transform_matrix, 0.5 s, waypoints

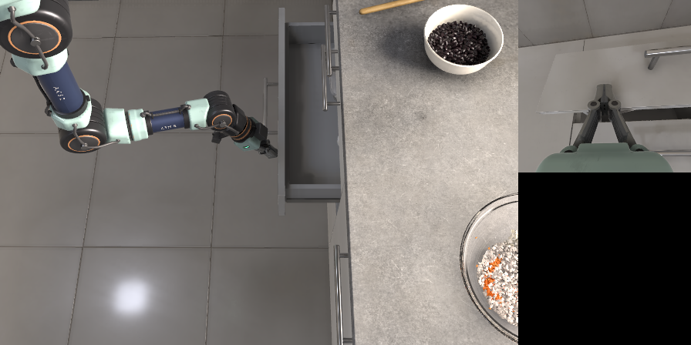R 361 -65 99, 46 -21 -86, 41 91 0, 0. Camera 181 -691 1414, 9 40 -91, 95 -32 -5
matrix: -0.785 0.413 0.460 0.361 0.358 0.911 -0.207 -0.065 -0.505 0.003 -0.863 0.099; gripper: 0.000

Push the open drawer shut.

matrix: -0.755 0.339 0.562 0.454 0.269 0.941 -0.206 -0.099 -0.598 -0.004 -0.801 0.098
